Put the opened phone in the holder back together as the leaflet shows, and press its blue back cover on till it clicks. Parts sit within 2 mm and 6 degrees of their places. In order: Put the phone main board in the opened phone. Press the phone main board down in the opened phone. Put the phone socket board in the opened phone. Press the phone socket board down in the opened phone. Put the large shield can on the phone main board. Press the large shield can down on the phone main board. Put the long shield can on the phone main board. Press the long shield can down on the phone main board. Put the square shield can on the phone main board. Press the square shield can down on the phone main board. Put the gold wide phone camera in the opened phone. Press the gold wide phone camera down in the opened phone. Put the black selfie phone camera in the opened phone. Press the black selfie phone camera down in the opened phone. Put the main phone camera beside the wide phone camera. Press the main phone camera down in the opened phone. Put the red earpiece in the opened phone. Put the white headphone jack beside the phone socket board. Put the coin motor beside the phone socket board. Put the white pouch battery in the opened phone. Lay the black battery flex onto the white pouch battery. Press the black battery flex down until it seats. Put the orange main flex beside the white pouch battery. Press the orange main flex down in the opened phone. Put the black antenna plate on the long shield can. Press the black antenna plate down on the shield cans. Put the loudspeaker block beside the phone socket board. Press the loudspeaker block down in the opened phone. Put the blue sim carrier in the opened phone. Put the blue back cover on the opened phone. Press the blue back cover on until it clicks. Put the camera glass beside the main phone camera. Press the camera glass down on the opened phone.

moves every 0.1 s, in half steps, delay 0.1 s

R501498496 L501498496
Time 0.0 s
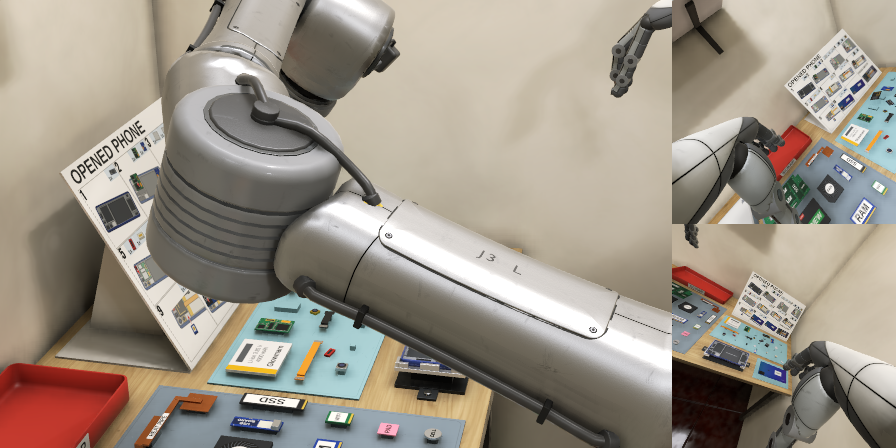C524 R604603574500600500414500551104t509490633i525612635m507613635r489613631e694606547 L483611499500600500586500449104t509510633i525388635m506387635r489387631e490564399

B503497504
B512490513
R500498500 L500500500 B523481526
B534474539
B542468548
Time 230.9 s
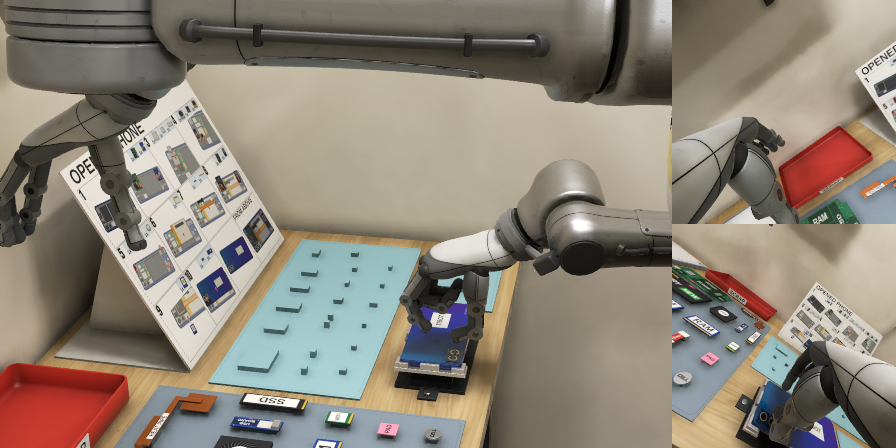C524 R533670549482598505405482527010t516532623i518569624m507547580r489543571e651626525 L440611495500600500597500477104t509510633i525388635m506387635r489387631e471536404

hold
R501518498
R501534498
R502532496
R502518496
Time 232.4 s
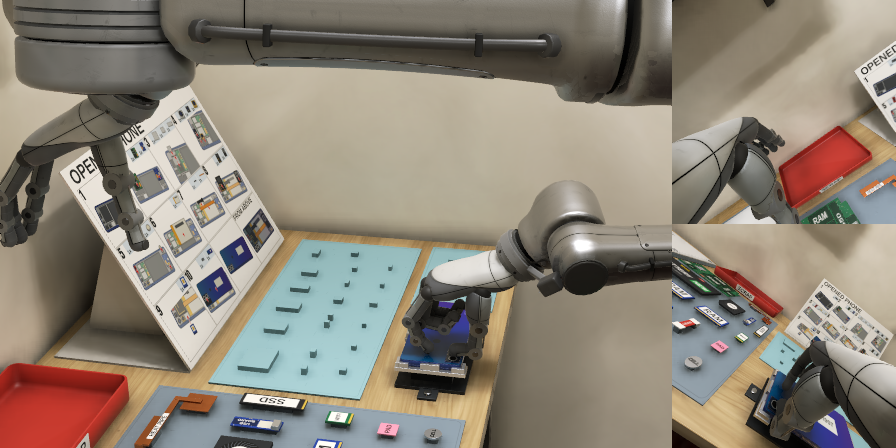C524 R534678549483598504404483523007t517535618i518569624m507547580r489543571e651626527 L441611494500600500597500477104t509510633i525388635m506387635r489387631e471537405

R496516500t499495507
R496502498
R498488499t499495507
R500478500
R503468499t499497502
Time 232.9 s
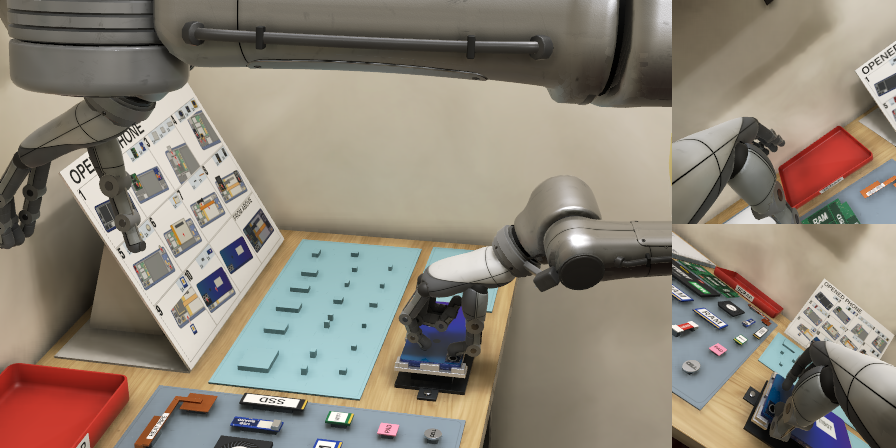C524 R532675549483599504404483523011t516530626i518569624m507547580r489543571e651626528 L440611495500600500597499477104t509510633i525388635m506387635r489387631e471537404

R504464497t500501498
R504476497t501502497
Rt501503497
R501498498
hold
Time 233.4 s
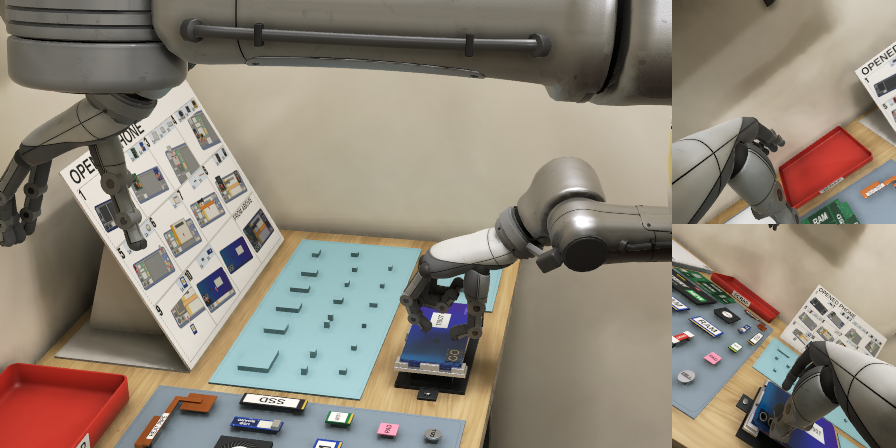C524 R533670549482598504404482523009t517532623i518569624m507547580r489543571e652625528 L440611495500600500597500477104t509510633i525388635m506387635r489387631e471536404

R501494498t500500499i500501500
R500474500499500497500t499496500i499504500
R499450506499500493500t499492500i499507500
R493426523499500488500t498490500i499510500
R485418542497500485500t498489500i499510500
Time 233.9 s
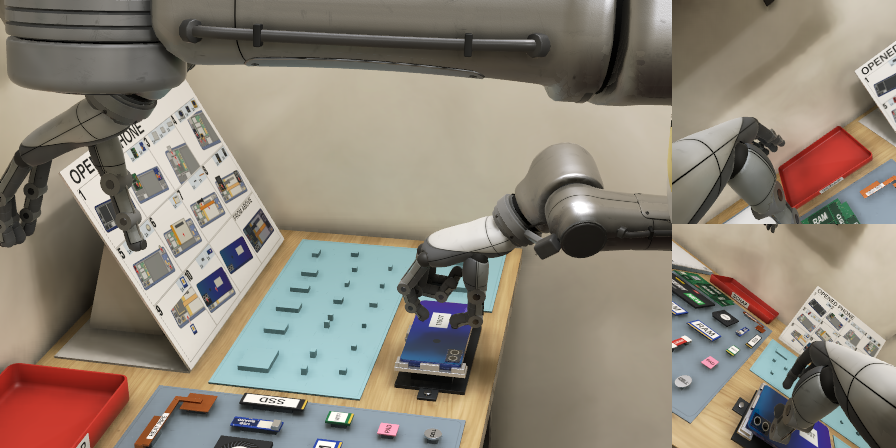C524 R532661551487599504404486523020t516526623i517576624m507547580r489543571e649625536 L440611495500600500597500477104t509510633i525388635m506387635r489387631e471536404

R480432562495500484500t498489503i499511503
R476452573497500485500t498491505i499509505
R478474565497500487500
R485488546498500490500t499496502i500502502
R494494521t500498501
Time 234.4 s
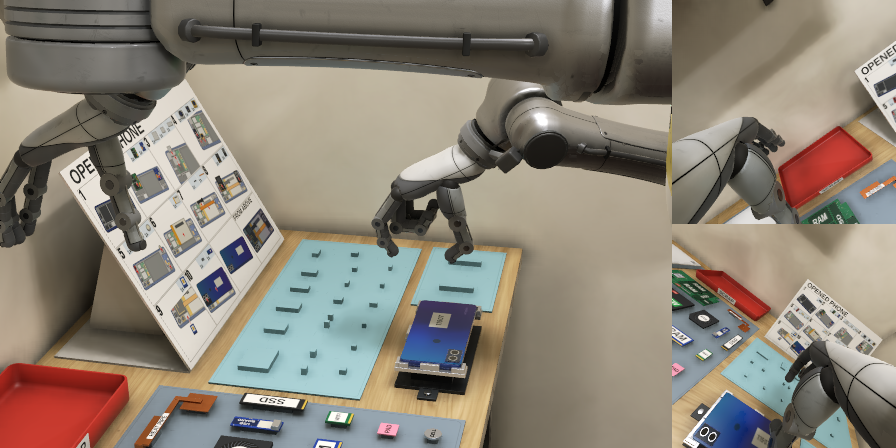C524 R527651567498600500403498524038t513514627i516588629m507547580r489543571e638620559 L440611495500600500597500477104t509510633i525388635m506387635r489387631e471536404

R500496504t500500501
hold
hold
hold
hold
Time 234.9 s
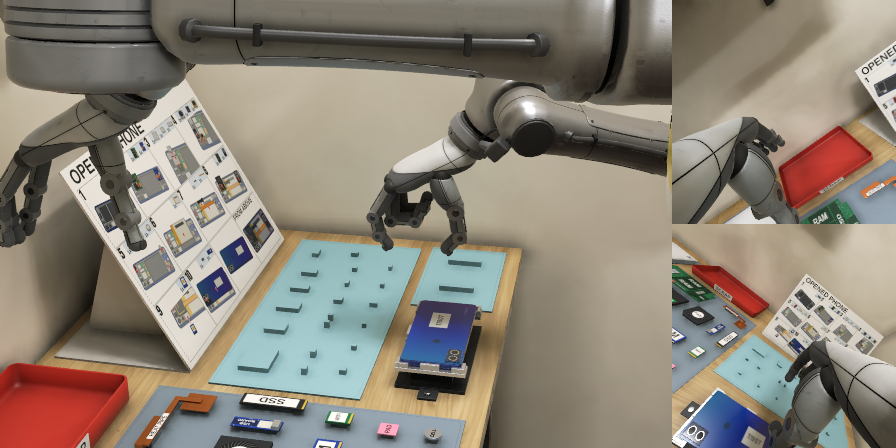C524 R527650568500600500403500524038t513513629i516589629m507547580r489543571e637620560 L440611495500600500597500477104t509510633i525388635m506387635r489387631e471536404

hold
R501500498
hold
hold
hold
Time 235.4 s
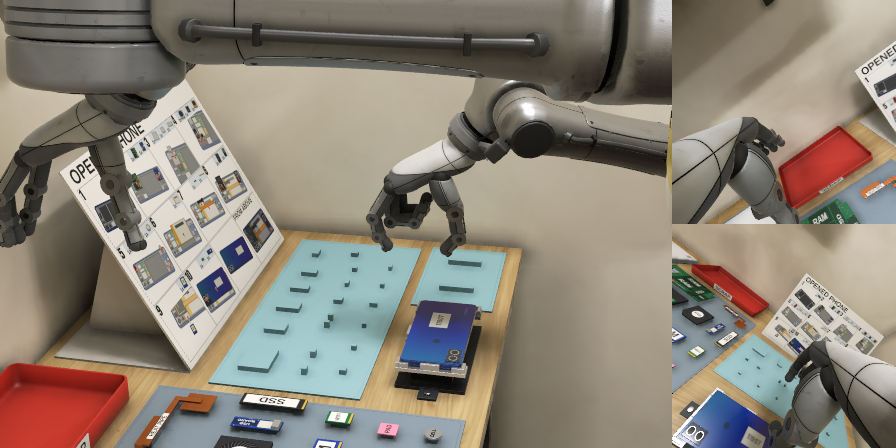C524 R527651568500600500403500524038t513513629i516589629m507547580r489543571e637620560 L440611495500600500597500477104t509510633i525388635m506387635r489387631e471536404

hold
hold
hold
hold
hold
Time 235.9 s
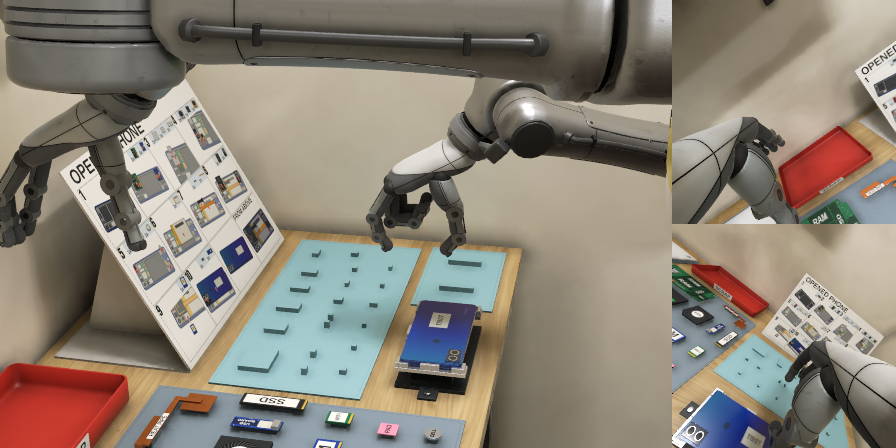C524 R527651569500600500403500524038t513513629i516589629m507547580r489543571e637620560 L440611495500600500597500477104t509510633i525388635m506387635r489387631e471536404

hold
hold
hold
hold
hold
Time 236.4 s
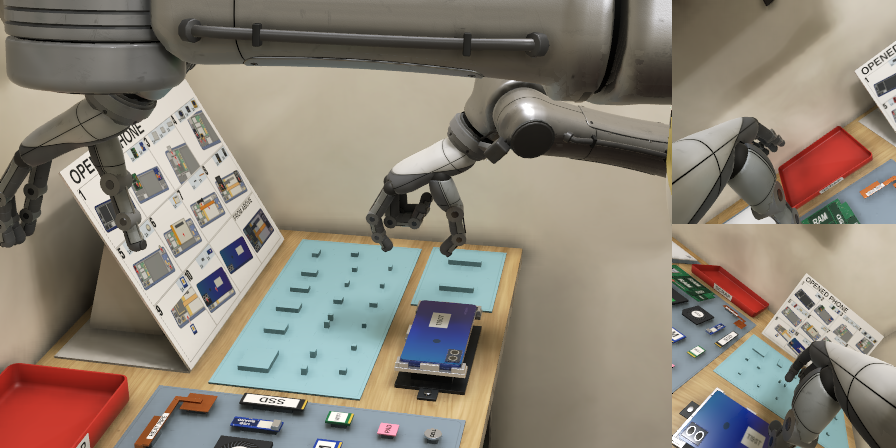C524 R527651569500600500403500524038t513513629i516589629m507547580r489543571e637620560 L440611495500600500597500477104t509510633i525388635m506387635r489387631e471536404

done
